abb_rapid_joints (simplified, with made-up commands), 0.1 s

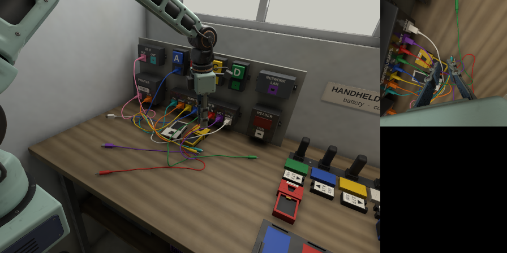R joints -19 48 -39 86 33 51 16, 615 -88 921, 9 -7 -99, -71 -71 -1, 22. Torso joints 365. Base. Camera -11 -394 1307, 75 42 -52, 53 -84 8
MoveAbsJ [-18.5,48.3,-39.4,86.0,32.6,51.4,16.2], v10, fine, tool0;
g_MoveTo 22.4;
Set_torso [365.0];
Set_base [0.0,0.0,0.0];

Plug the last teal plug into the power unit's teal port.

MoveAbsJ [-19.5,48.8,-42.8,87.5,36.5,57.4,32.2], v200, fine, tool0;
g_MoveTo 19.3;
